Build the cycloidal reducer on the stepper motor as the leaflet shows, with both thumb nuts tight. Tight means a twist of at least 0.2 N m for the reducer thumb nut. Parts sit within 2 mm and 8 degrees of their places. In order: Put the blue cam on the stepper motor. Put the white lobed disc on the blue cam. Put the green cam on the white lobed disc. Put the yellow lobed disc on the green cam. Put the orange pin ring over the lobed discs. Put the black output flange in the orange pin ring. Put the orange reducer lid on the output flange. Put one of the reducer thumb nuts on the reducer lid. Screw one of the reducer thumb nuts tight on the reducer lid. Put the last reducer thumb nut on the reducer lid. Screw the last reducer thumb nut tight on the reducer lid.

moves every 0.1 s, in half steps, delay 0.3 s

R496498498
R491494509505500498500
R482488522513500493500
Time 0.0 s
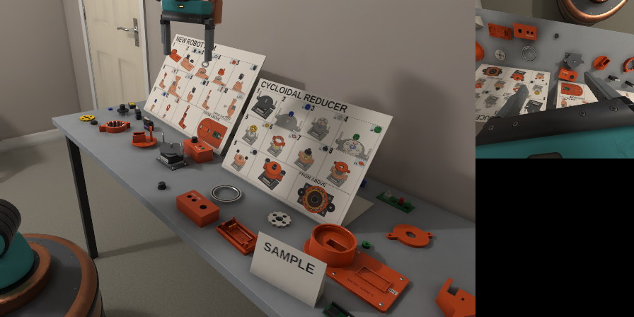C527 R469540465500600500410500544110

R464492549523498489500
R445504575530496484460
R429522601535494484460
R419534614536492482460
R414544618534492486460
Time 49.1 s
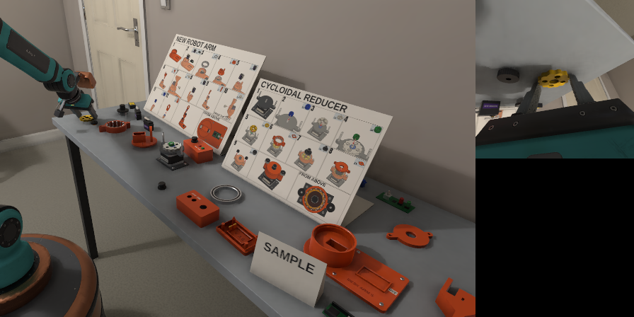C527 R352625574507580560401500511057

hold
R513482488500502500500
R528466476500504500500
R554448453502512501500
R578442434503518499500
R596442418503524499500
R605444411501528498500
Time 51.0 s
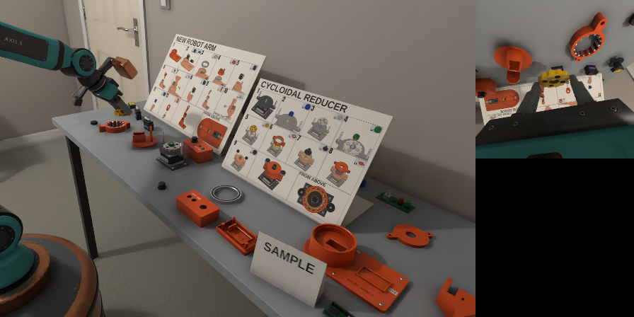C527 R407601530539579547425498566057

R620462399503580490500
R619456396502580487500
R615460394501580485500
R612466393498580486500
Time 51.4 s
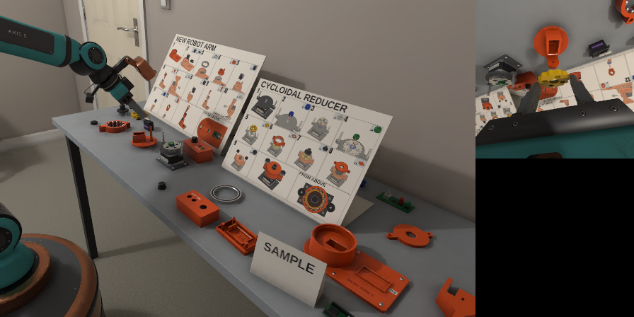C527 R426596514555578528456498590057

R599490400498574490500
R585516410497566496500
R563550433499550506500
R538572454501536512500
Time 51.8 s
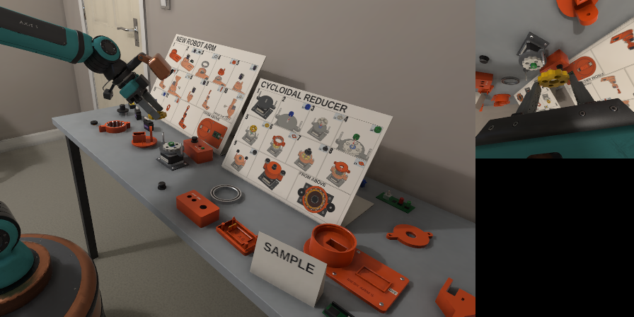C527 R446591496567574499502499600057

R520572474502522514500
R507560486503514513500
R501536494
hold
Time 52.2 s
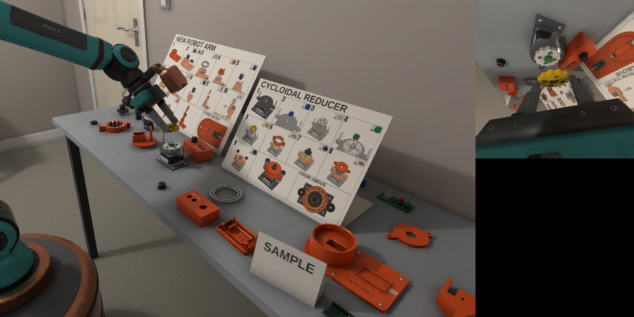C527 R454598488563577485524499597057

hold
hold
hold
hold
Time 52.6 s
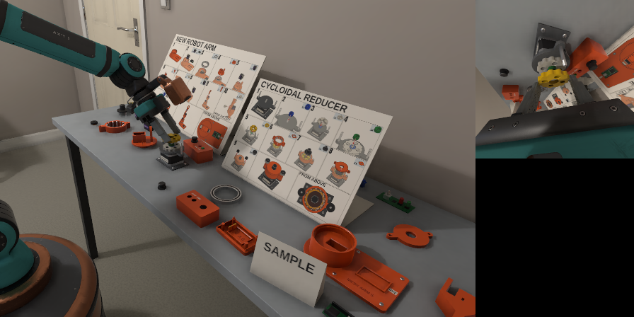C527 R455605487558579483529499596057

hold
R498506499
R497512501
R497516501
R497514501
R498512499
R498512499499498502500
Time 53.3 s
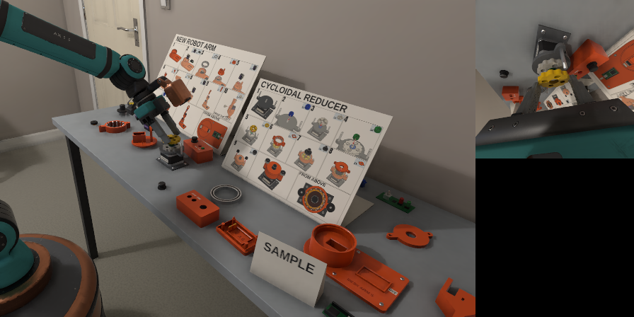C527 R455606487558579483529499596057

R498512499
R498514499
R498510499500500500500
hold
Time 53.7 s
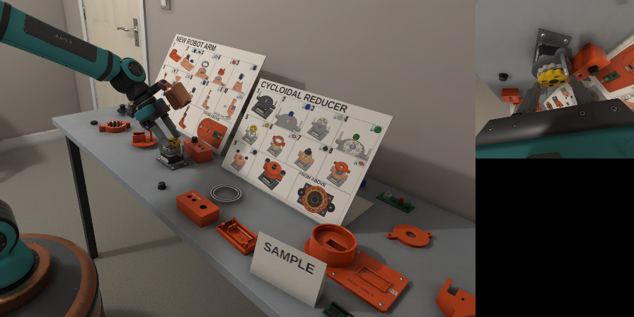C527 R455609487558580483528500596057

hold
hold
hold
hold
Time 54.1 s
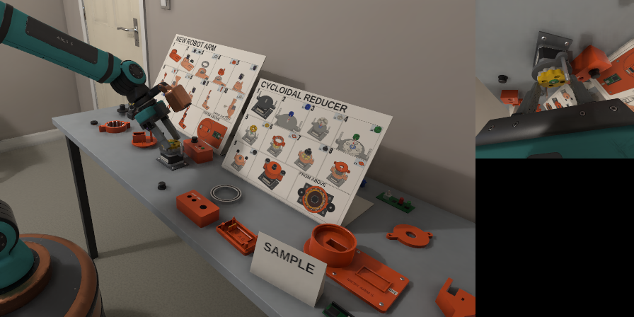C527 R455610487558580483528500596057

hold
R498500499500500500510
hold
hold
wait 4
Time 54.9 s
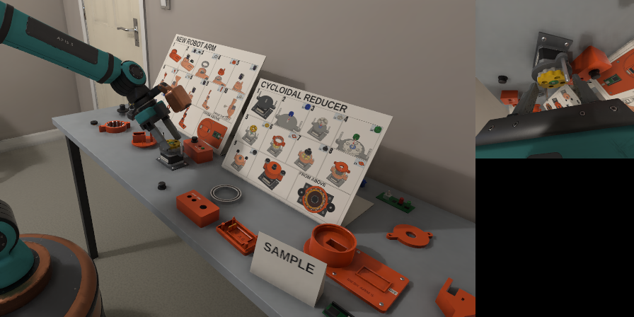C527 R455610487558580483528500596067

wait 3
R487482507499496502500
R474466521501492503527
R449454544500486504500
R427456566502484505500
R409464584501484503500
R398472592501486503500
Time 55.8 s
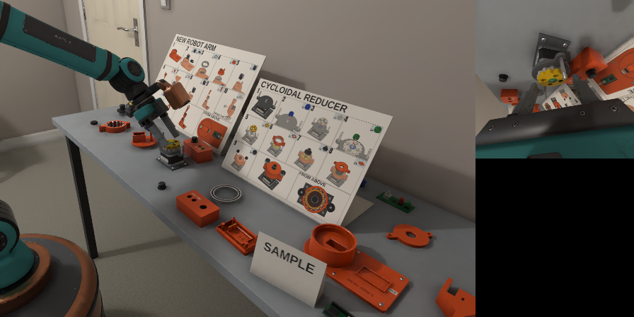C527 R451606490558580485525500597088

R392482596501490503500
R392490596501492503500
R390498595
R390504595502496501500
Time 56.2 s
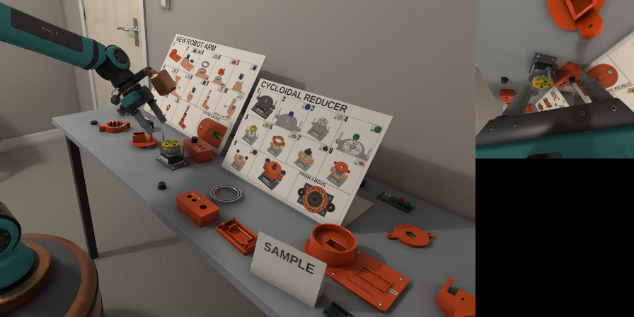C527 R439602502558581489518501598094

R390510595
R392514596
R392516596
R394518597
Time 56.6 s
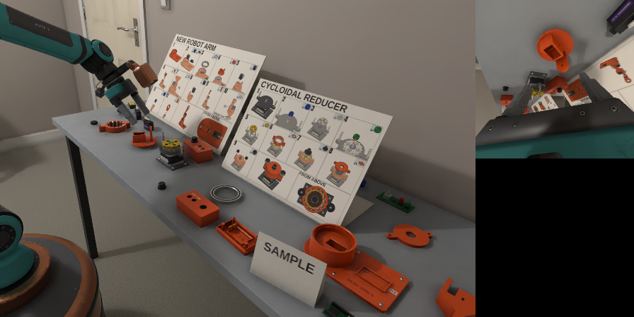C527 R419602519558581491515500599094

R394522597
R397526594500500500500
R406530585
R421532573499502497500
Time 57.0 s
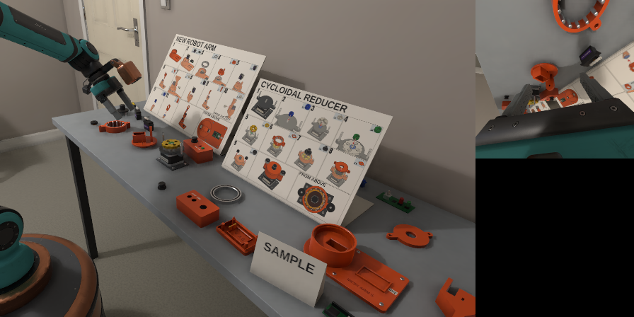C527 R404604532558581491515500599094

R443532552500502496500
R463530533
R480520517501502498500
hold
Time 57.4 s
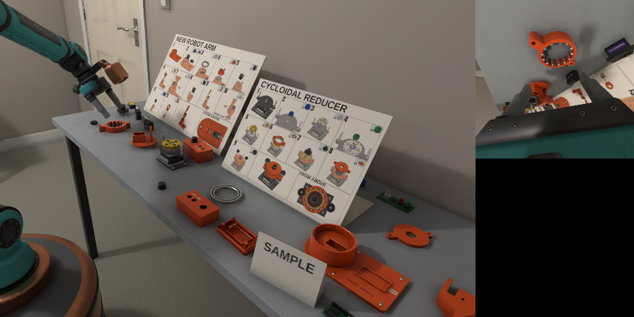C527 R389609547559580490515501599094

hold
hold
hold
hold
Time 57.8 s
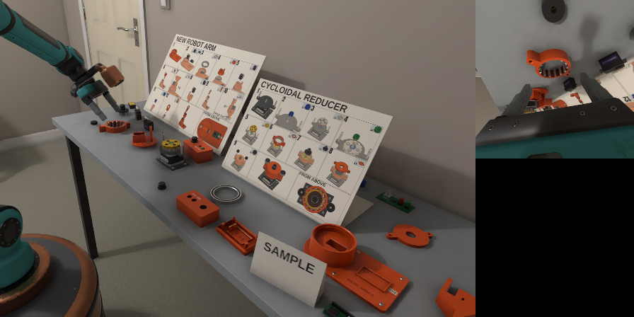C527 R386612549560579490516500599094

hold
hold
hold
R501498498
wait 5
R506510496
R512522495
R516534495
R518540496
R515542496
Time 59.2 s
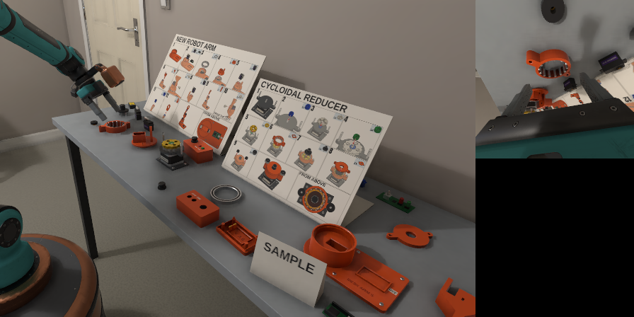C527 R387612549560580490516500599094

R511540496
R506532496
R504522497
R503512499
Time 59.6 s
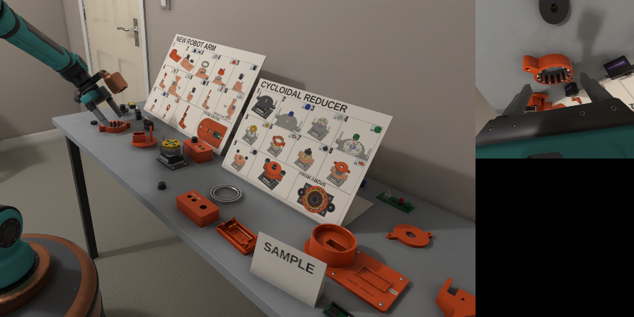C527 R390620549560580490516500599094

hold
R501500498
hold
R499498497500500500460
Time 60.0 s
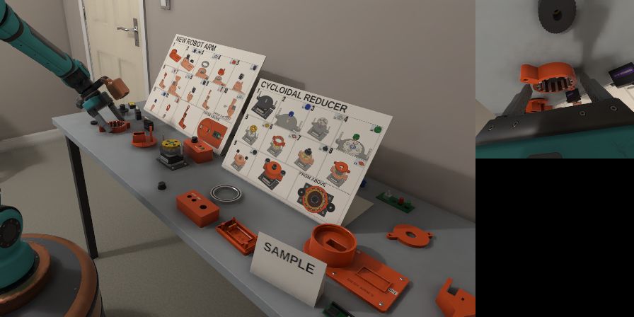C527 R390624548560580490516500599094

R501498498500500500460
R501498498500500500460
R501498498500500500490
R499498497500500500490
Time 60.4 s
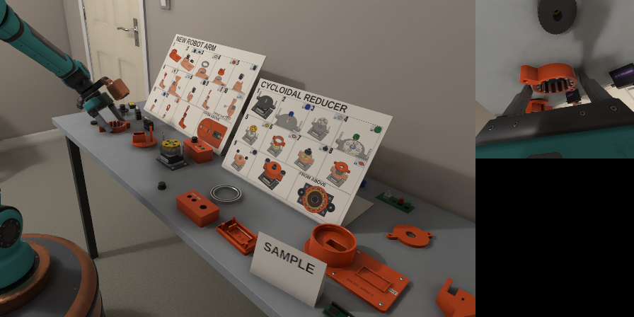C527 R390624548560580490516500599077

R499498497500500500490
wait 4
R504478496502488505500
R513458488502476510500
R529430474501458516500
R545414460501442521500
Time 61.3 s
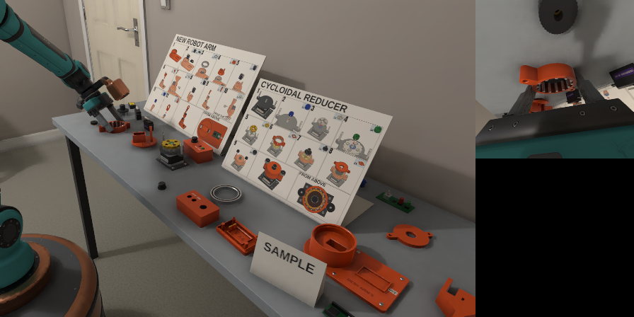C527 R390624548560580490516500599077

R560408447499434520500
R569410438500430518500
R574416432498432513500
R579424427497432510500
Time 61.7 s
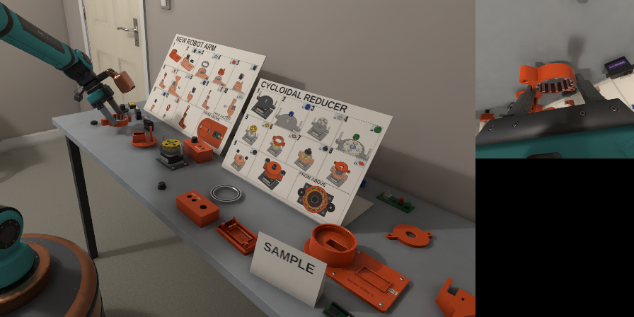C527 R396612543551586506488501599077

R585432424497436505500
R588438421499438502500
R592448418501440498500
R594454415502442496500
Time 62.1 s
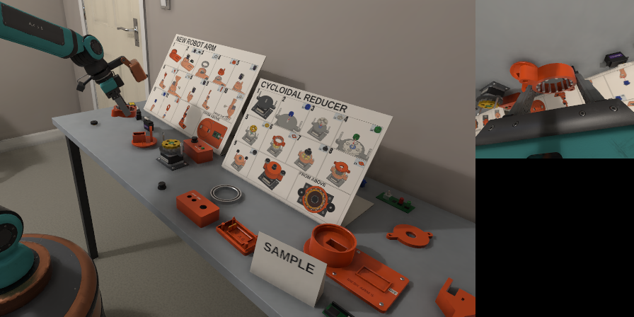C527 R407601534540589520456500590077

R594464415503444495500
R592472414503444495500
R590482413505444494500
R588490412508444493500
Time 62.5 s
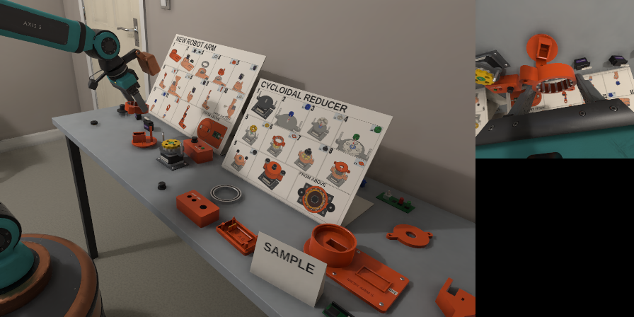C527 R422593521531590532429499570077

R588500412510442494500
R585510410512438495500
R582520411512434495500
R572530418516436495500
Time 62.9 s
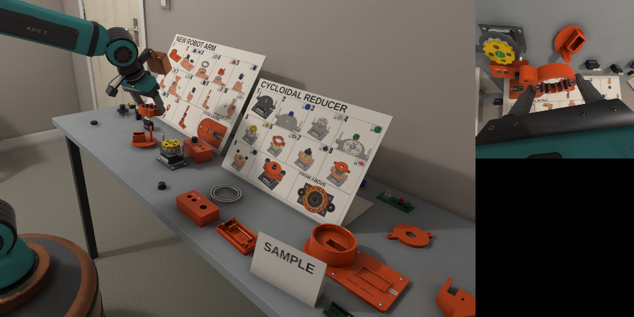C527 R436591508522587544411499545077

R560538429515442496500
R538540450514456498500
R521536470512468499500
R507522486
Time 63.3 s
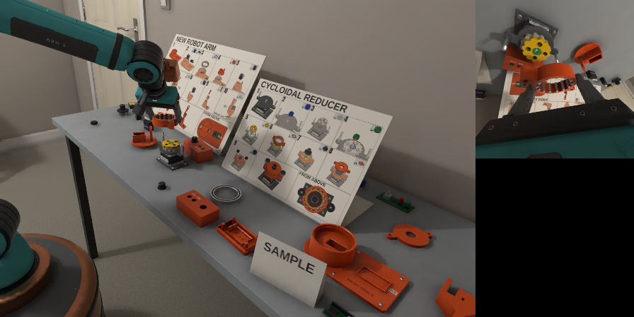C527 R449594494507583555401500512077

hold
hold
hold
R498498499
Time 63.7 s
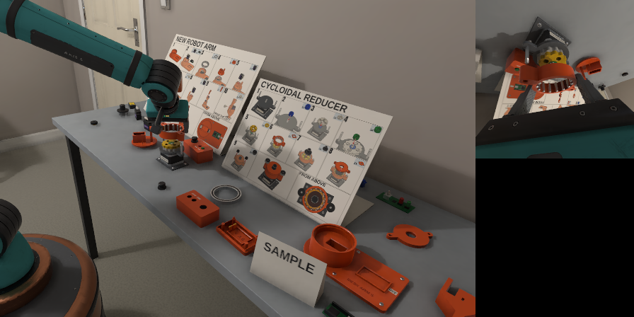C527 R454600489497579561400500494077

hold
hold
hold
hold
R496498500
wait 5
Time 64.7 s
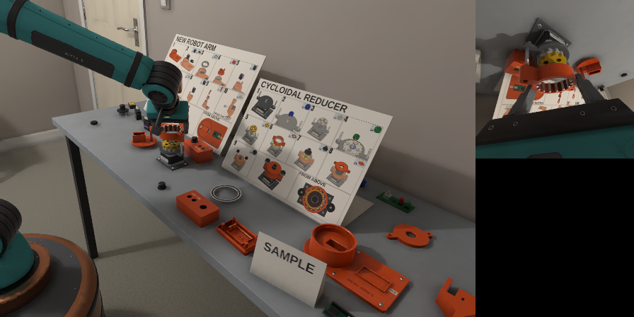C527 R453600489497580561400500494077

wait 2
R496502500
R496508500
R496512500
R496514498
R496518498
R496520498
R498522499
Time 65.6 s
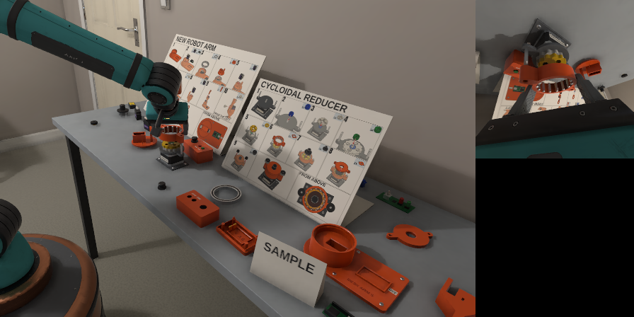C527 R453601489497580561400500494077

R498518499
R498516499
R498514499
R498514499
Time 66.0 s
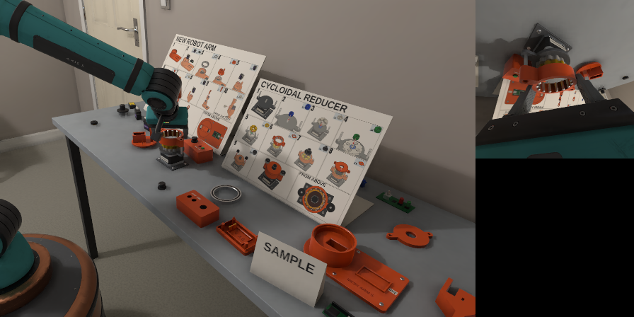C527 R453605489497580561400500494077

R498516499
R496516498
R496514498
R498508499
